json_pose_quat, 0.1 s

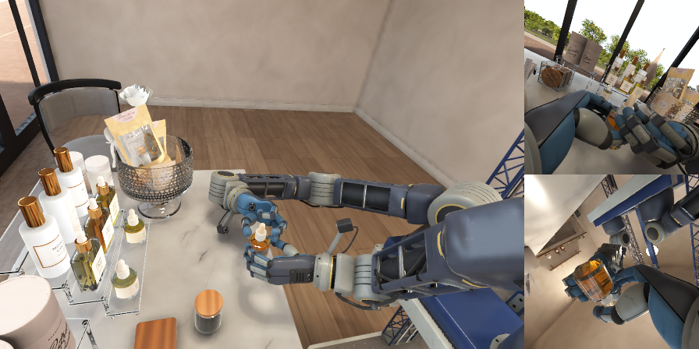R 650 -162 140, 30 92 27, -95 29 6, 36, tips 12 15 104, 20 64 105, 5 64 105, -8 35 53. L 652 -155 112, 40 -89 -23, -91 -41 0, 34, tips 13 -14 105, 17 -60 105, 3 -61 106, -11 -59 101. Camera 790 211 539, -26 -79 -55, -96 23 13
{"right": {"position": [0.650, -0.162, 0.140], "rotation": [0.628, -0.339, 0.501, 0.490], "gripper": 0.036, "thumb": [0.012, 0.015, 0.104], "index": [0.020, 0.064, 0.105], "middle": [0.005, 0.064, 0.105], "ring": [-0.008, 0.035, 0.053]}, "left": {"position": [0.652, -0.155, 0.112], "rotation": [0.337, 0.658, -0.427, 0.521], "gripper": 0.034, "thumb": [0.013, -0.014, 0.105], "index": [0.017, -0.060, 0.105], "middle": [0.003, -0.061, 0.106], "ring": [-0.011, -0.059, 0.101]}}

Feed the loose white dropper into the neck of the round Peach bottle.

{"right": {"rotation": [0.622, -0.344, 0.509, 0.486], "index": [0.020, 0.063, 0.105], "ring": [-0.008, 0.034, 0.054]}, "left": {"position": [0.652, -0.155, 0.113], "gripper": 0.019, "thumb": [0.015, -0.042, 0.097], "index": [0.017, -0.044, 0.101], "middle": [0.004, -0.051, 0.103], "ring": [-0.011, -0.056, 0.101]}}
